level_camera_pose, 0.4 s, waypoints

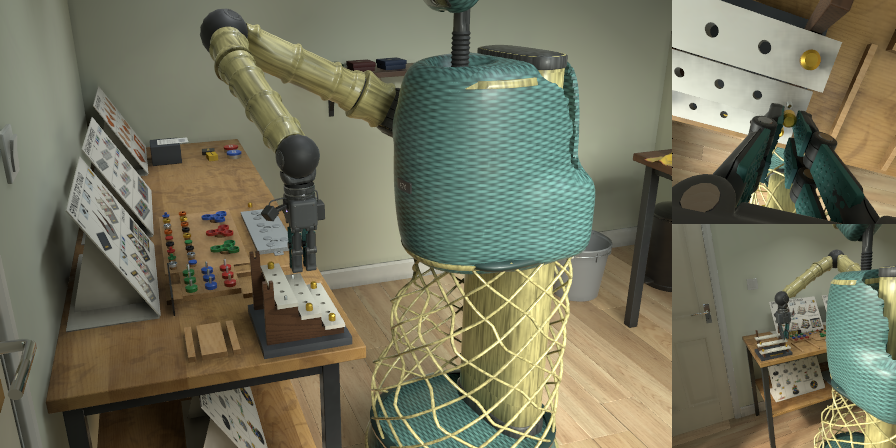R -87 598 1340, 0 100 0, -27 0 96, 13. Base. Camera 711, -1 36 93, 100 3 0
R478650585500600500473500596013 B500500500

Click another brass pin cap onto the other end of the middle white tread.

R478650585500600500473500596000
